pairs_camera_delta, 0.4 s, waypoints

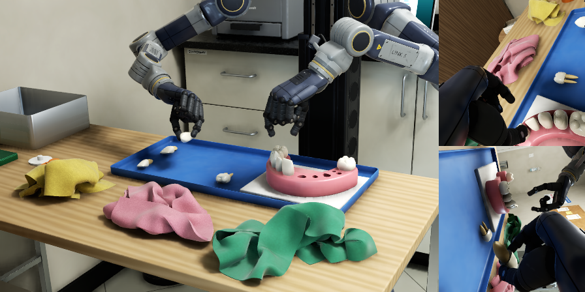R -78 -29 1503, 2 90 -44, 91 -20 -36, 9, tips 15 30 124, 15 65 125, 7 43 66, -10 41 58, -21 40 53. L 135 -34 1336, -11 92 39, 93 -4 35, 22, tips 15 -21 124, 15 -73 125, 6 -43 73, -10 -40 66, -21 -40 58. Base. Camera 560, -4 -94 -33

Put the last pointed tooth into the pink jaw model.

R: position x=+46 y=-22 z=-7 rotation rx=-4.6 ry=-8.1 rz=-7.7 grip=-9 thumb thumb_x=+1 thumb_y=+12 thumb_z=-3 index index_x=+1 index_y=-11 index_z=-3 middle middle_x=+0 middle_y=+1 middle_z=-3 ring ring_x=+0 ring_y=+0 ring_z=-2 little little_x=+0 little_y=+1 little_z=-1 | L: position x=-6 y=-26 z=+20 rotation rx=+7.6 ry=+7.8 rz=+13.8 grip=-1 thumb thumb_x=+0 thumb_y=+0 thumb_z=+0 index index_x=+0 index_y=+0 index_z=+0 middle middle_x=+0 middle_y=+0 middle_z=+1 ring ring_x=+0 ring_y=+0 ring_z=-1 little little_x=+1 little_y=+1 little_z=+2 | base forward=+0 left=+0 turn_left=+0.0
